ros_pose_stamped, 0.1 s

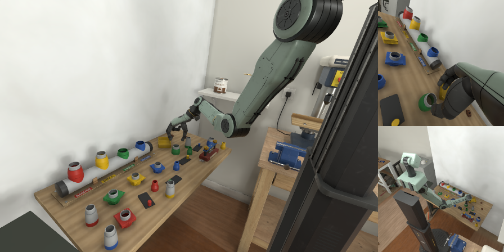R 559 -308 107, 0 0 -100, 94 33 0, 53, tips 20 20 149, 31 92 150, 8 92 150, -14 48 80. Base. Camera 120 588 610, 35 -85 -38, -90 -41 10
pose: {position: {x: 0.5594, y: -0.3083, z: 0.1070}, orientation: {x: 0.579, y: 0.816, z: 0.000, w: 0.000}}
gripper: {position: 0.0531}
thumb: {thumb_x: 0.0197, thumb_y: 0.0201, thumb_z: 0.1487}
index: {index_x: 0.0306, index_y: 0.0922, index_z: 0.1499}
middle: {middle_x: 0.0082, middle_y: 0.0924, middle_z: 0.1503}
ring: {ring_x: -0.0137, ring_y: 0.0483, ring_z: 0.0798}
base: {forward: 0.0000, left: 0.0000, turn_left: 0.000}

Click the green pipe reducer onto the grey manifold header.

pose: {position: {x: 0.5602, y: -0.3072, z: 0.0819}, orientation: {x: 0.579, y: 0.816, z: 0.000, w: 0.000}}
gripper: {position: 0.0533}
thumb: {thumb_x: 0.0196, thumb_y: 0.0202, thumb_z: 0.1487}
index: {index_x: 0.0304, index_y: 0.0925, index_z: 0.1499}
middle: {middle_x: 0.0081, middle_y: 0.0918, middle_z: 0.1502}
ring: {ring_x: -0.0137, ring_y: 0.0483, ring_z: 0.0799}
